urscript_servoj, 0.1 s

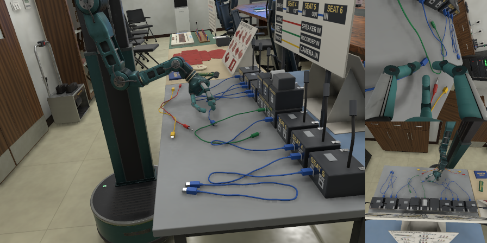R joints -78 5 104 -12 -63 108, 305 412 57, 82 18 -55, 46 -78 42, 30, tips 0 -23 153, 21 12 152, -20 11 153. Torso joints 648. Base. Camera 1369 215 508, -90 7 -43, 12 99 -10
servoj([-1.3540, 0.0799, 1.8094, -0.2083, -1.1058, 1.8865])
rq_move(203)
set_thumb([0.000, -0.023, 0.153])
set_index([0.021, 0.012, 0.152])
set_middle([-0.020, 0.011, 0.153])
set_torso([0.648])
set_base([0.000, 0.000, 0.0000])

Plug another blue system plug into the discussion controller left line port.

servoj([-1.3553, 0.0810, 1.7960, -0.2368, -1.1028, 1.9165])
set_index([0.021, 0.012, 0.153])
set_base([0.000, 0.000, -0.0003])
